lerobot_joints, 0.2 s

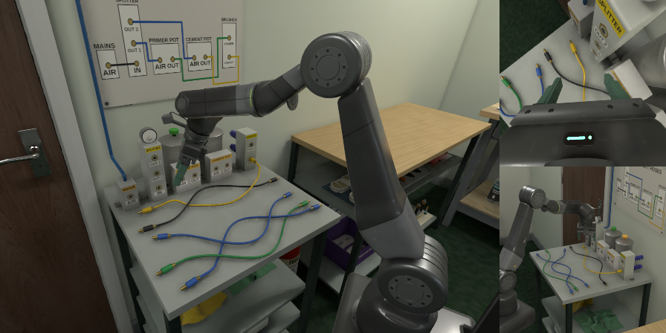R joints 3 38 66 18 57 -45, 691 -42 962, 36 23 -90, 56 -83 1, 82. Torso joints 367. Camera 178 518 1398, 39 -78 -48, -88 -46 4
{"j1.pos": 3.3, "j2.pos": 37.6, "j3.pos": 66.3, "j4.pos": 17.7, "j5.pos": 56.7, "j6.pos": -44.7, "grip.pos": 74, "t1.pos": 367.2}

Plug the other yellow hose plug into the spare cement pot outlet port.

{"j1.pos": 0.3, "j2.pos": 41.4, "j3.pos": 61.3, "j4.pos": 19.8, "j5.pos": 60.1, "j6.pos": -50.6, "grip.pos": 74, "t1.pos": 367.2}
